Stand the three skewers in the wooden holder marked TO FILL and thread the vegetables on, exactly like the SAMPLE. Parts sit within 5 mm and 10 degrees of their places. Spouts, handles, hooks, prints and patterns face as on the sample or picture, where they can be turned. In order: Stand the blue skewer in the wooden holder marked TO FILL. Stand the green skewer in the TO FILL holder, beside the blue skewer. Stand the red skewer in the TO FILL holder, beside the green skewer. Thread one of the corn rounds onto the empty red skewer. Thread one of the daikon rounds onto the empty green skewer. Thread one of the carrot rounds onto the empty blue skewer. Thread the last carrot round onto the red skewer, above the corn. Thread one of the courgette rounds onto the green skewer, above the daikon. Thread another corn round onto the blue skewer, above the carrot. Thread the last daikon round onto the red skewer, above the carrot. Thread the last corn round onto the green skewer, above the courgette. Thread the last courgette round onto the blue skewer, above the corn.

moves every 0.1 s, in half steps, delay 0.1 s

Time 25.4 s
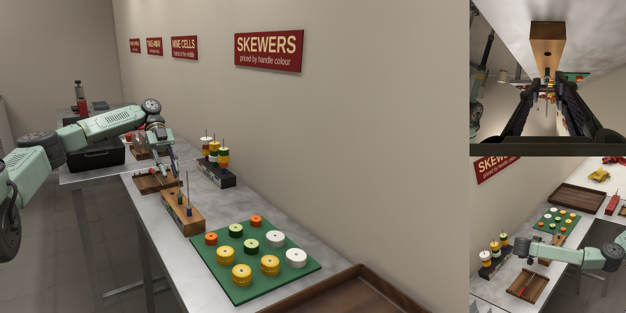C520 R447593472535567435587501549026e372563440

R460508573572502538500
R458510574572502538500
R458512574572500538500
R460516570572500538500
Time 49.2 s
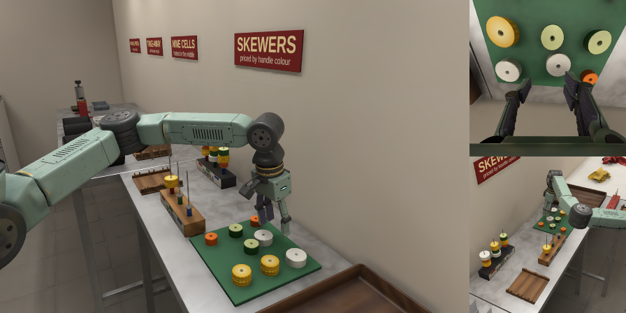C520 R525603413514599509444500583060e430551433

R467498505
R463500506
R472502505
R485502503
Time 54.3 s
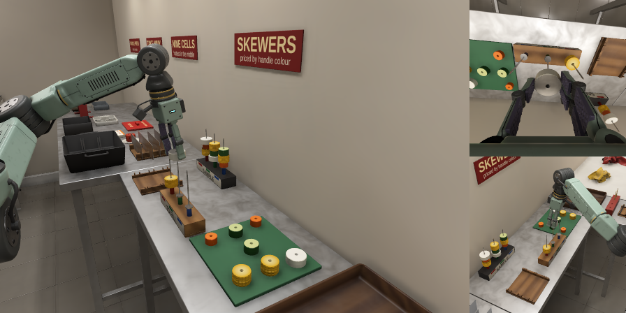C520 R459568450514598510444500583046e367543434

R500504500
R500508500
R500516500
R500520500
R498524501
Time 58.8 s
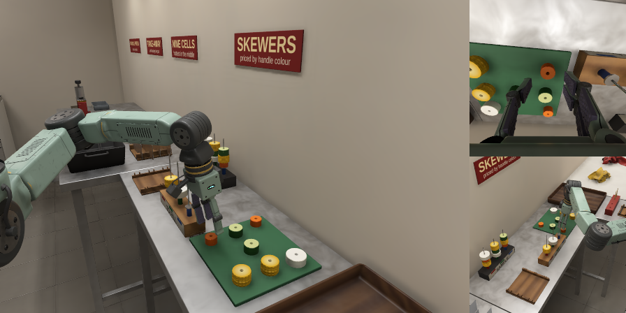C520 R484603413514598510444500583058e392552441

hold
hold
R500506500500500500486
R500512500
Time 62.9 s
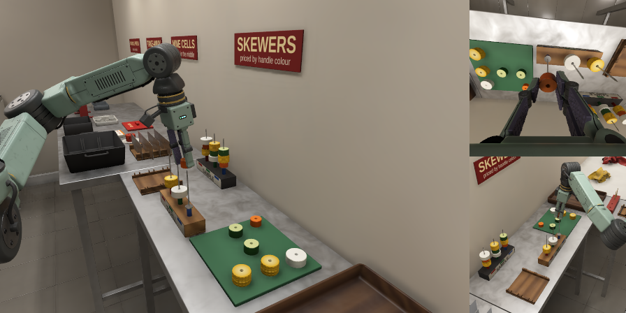C520 R468568433514598510444500583030e375540435

R500516500
R500520500
R499524498
R499530498
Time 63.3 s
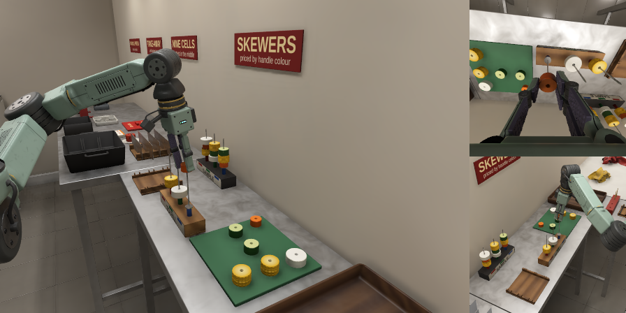C520 R468572433515598510444500583030e374542436

R500544500
R501560502
R501572502
R501572502
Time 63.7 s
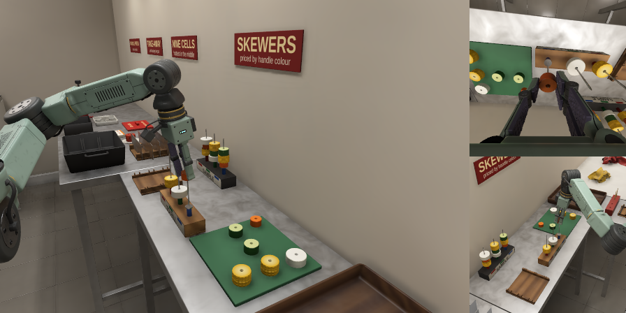C520 R468579433515598511444500583030e373546437

R500572500
R500572500
R500572500
R500570500
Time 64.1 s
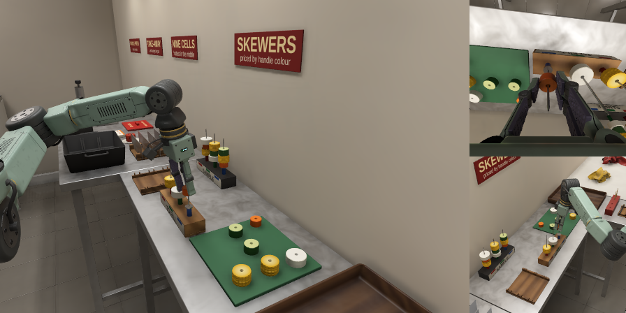C520 R468589433515598511444500583030e372550438

R500562500
R500550500
R500536500
hold
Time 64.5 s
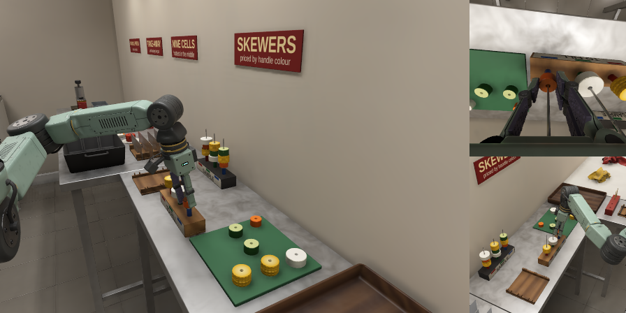C520 R468597433515598510444500583030e371555438

R500510500
R500502500
R500500500
hold
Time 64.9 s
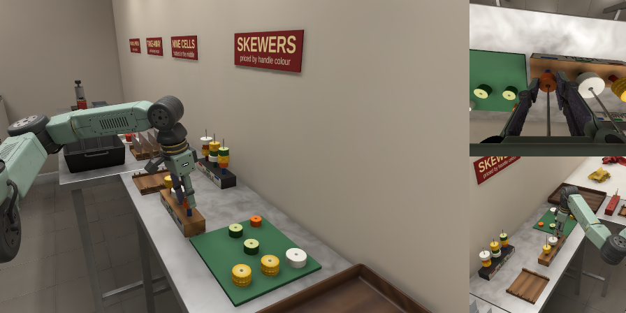C520 R468597433515598510444500583030e371555438

hold
hold
R500498500500500500514
hold
hold
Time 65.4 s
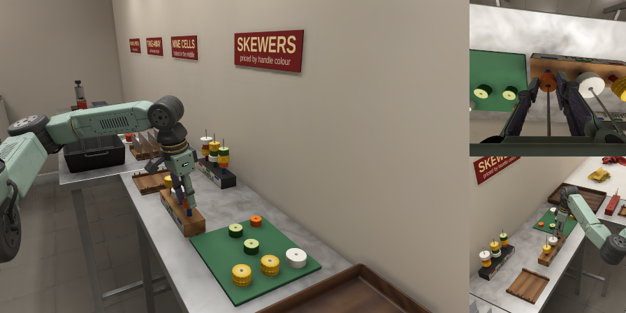C520 R468597433515598510444500583034e371555438

hold
hold
hold
R503494501
R508484504
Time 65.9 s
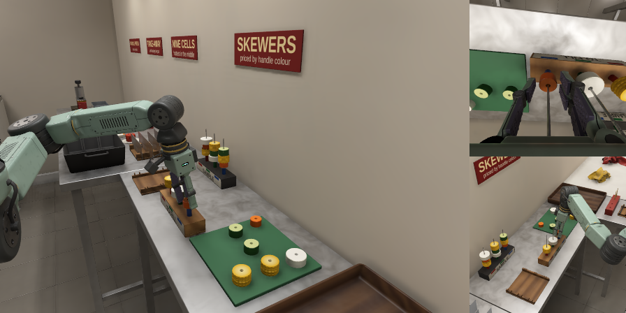C520 R468597433515598510444500583044e371555438

R523468509
R546454515
R575452515
R596462510
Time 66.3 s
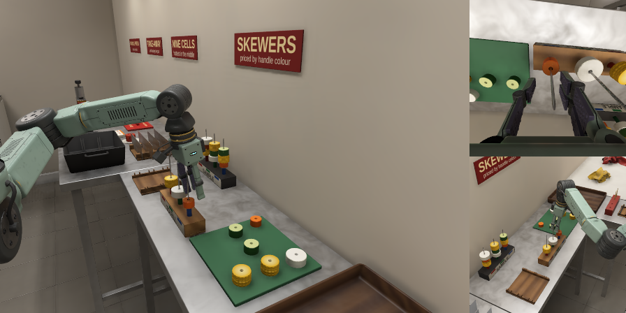C520 R474590435514598510444500583044e376551439

R609480501
R615498495
R610518491
R608538488
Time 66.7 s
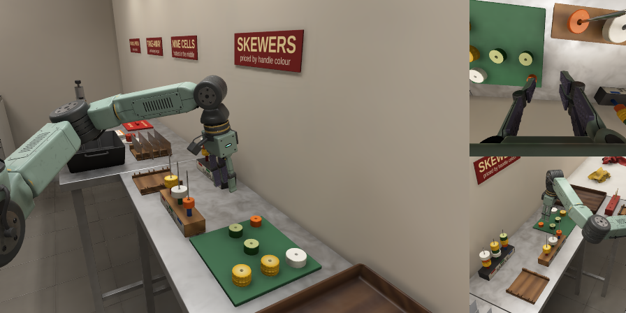C520 R497586435514599509444500583044e398546440

R589556488
R562570492
R534568496
R513550498
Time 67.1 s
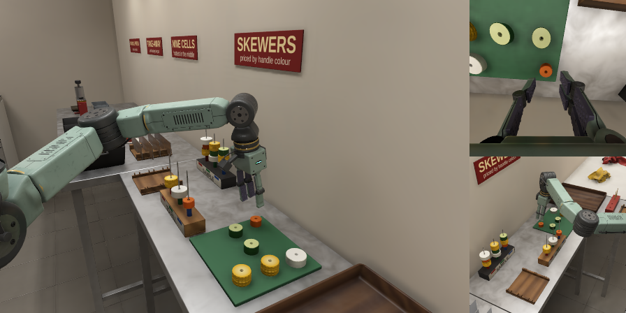C520 R513598433514599510444500583044e415550438

R503528498
R500512500
hold
hold
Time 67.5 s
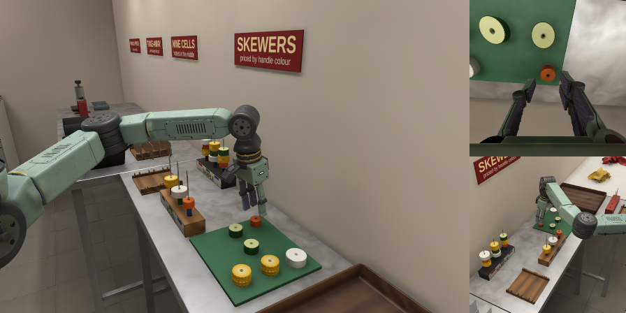C520 R514603433514598510444500583044e416553439

hold
R500506500
R500512500
R500524500
R500530500
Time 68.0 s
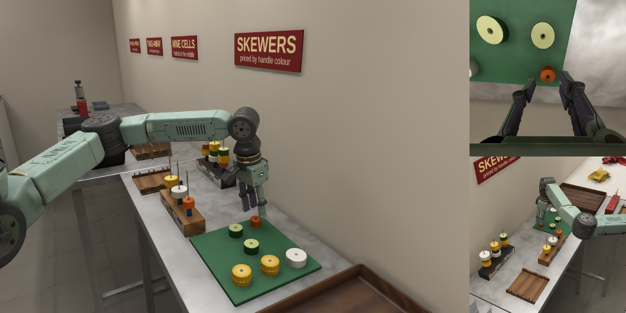C520 R514606433514598510444500583044e416555439

R500532500
R500528500
R500520500
R501512502
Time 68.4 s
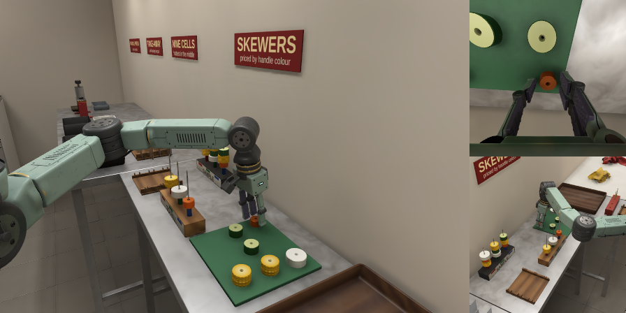C520 R514611433514598510444500583044e416557439

hold
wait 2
R500500500500500500480
hold
hold
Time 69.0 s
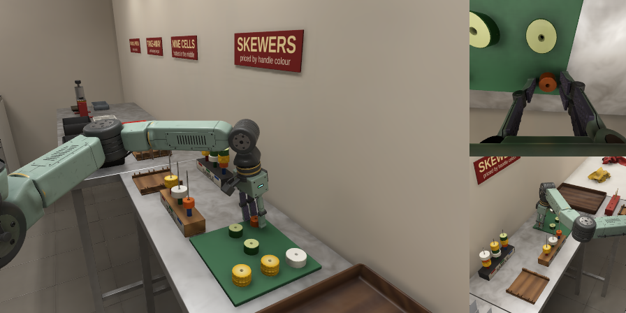C520 R514612433514598510444500583043e416558439

hold
hold
hold
R500500500500500500491
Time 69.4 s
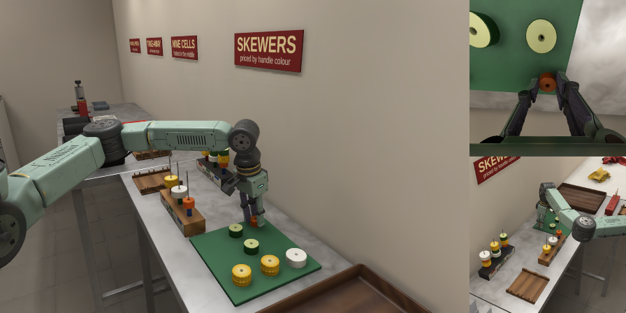C520 R514612433514598510444500583031e416558439

hold
R498494501
R497484499
R492466503
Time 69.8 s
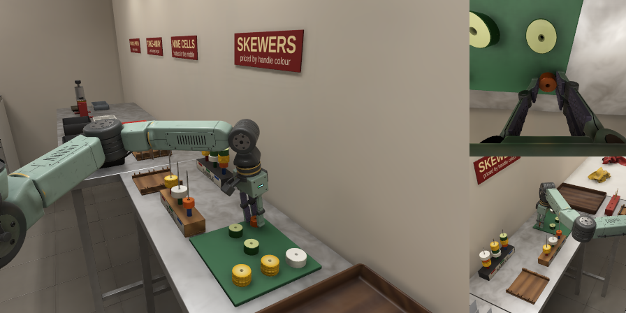C520 R514612433514598510444500583030e416557439

R484444508
R468428517
R452420525
R437418533
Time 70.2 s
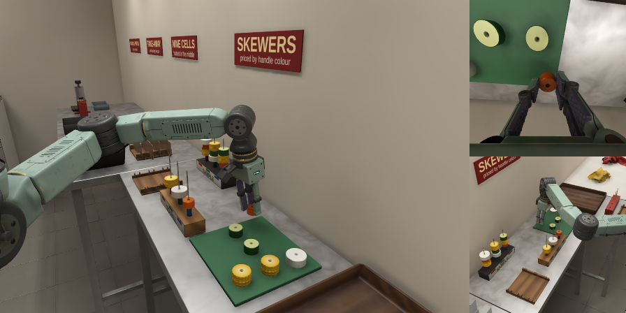C520 R509599436515598510444500583030e410550439

R430422535498500501500
R424430537
R419436540
R416442544
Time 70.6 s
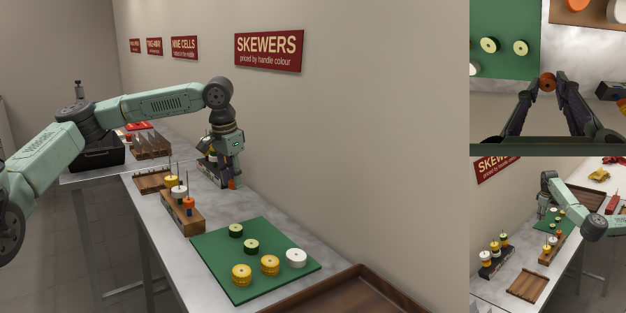C520 R496585442515598510444500583030e399546439

R416448544
R412452545
R410456546
R407462548
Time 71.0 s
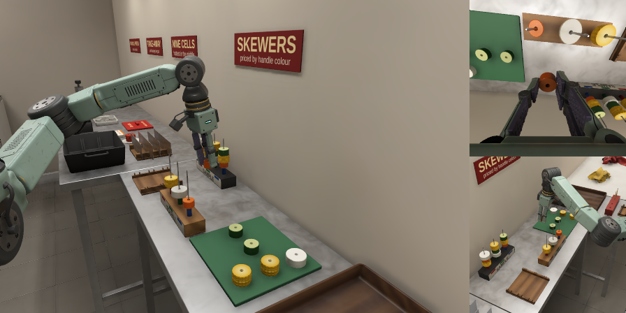C520 R479574451515598510444500583030e384542438

R405470549
R410480546
R418492543
R436502534
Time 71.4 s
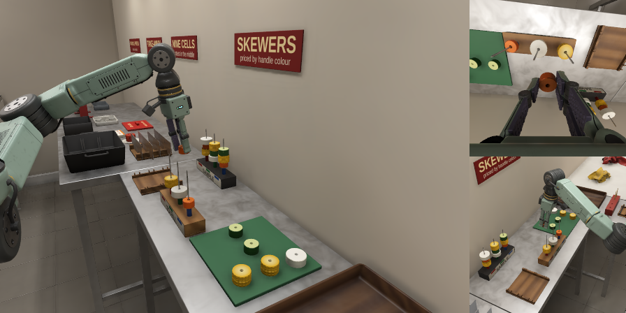C520 R460567461515598510444500583030e370543435

R459506521
R478506510
hold
hold
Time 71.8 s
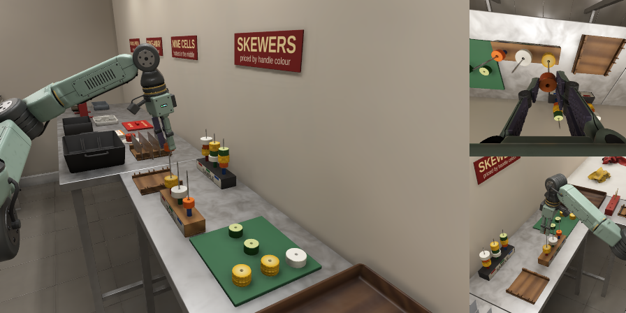C520 R450568466515598510444500583030e363545433

hold
R501504502
R501510502
R500516500
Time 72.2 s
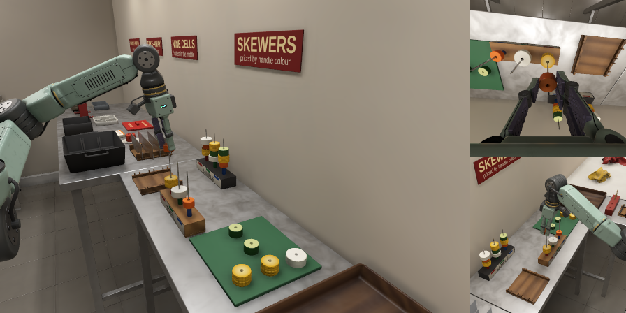C520 R450568466514598510444500583030e363545433

R499520498
R500524500
R500530500
R498544501
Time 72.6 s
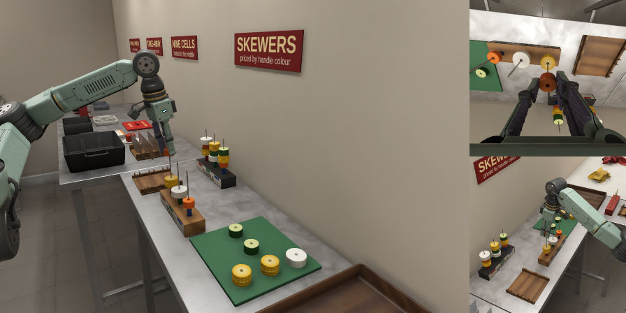C520 R450572466515598510444500583030e362547434

R499558503
R501568502
R501570502
R500570500
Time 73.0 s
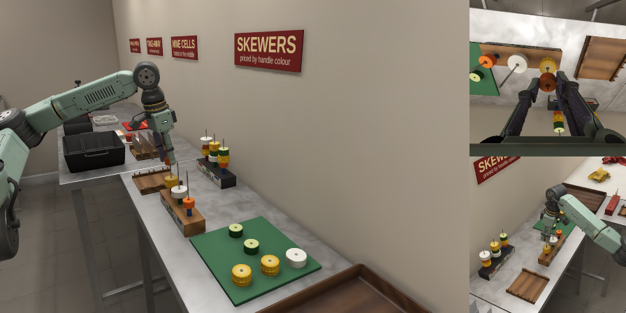C520 R449580466515598510444500583030e360551434

R500566500
R500560500
R501550502
R501536502
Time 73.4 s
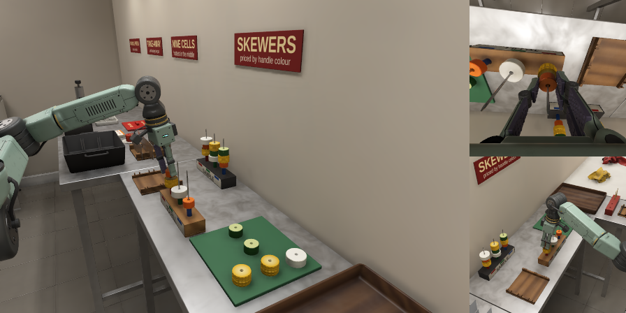C520 R449590466515598510444500583030e358556434

hold
R500510500
R500502500
R501500502
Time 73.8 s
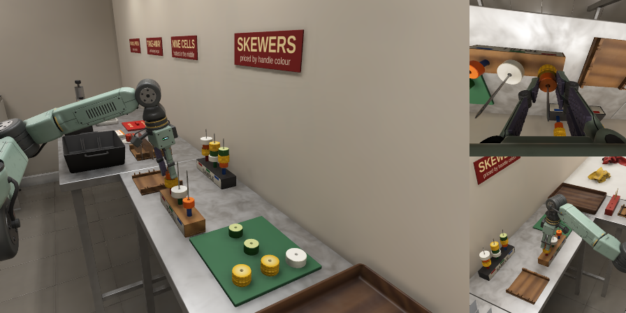C520 R449591466515598510444500583030e358557434

hold
hold
hold
R500500500500500500520
hold
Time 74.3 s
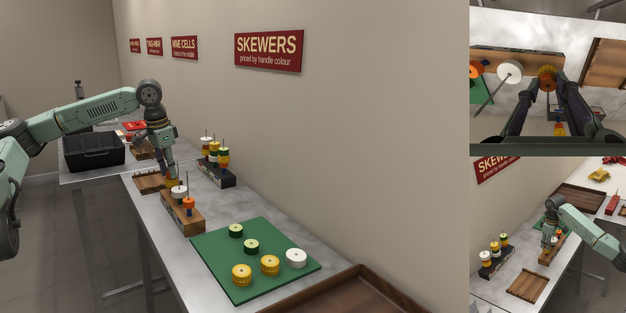C520 R450591466514598510444500583030e358557434

hold
hold
hold
hold
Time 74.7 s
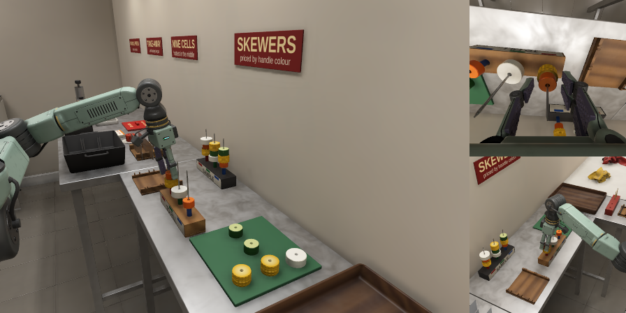C520 R450591466514598510444500583050e358557434

R503494501
R507484503
R517464508
R531444513
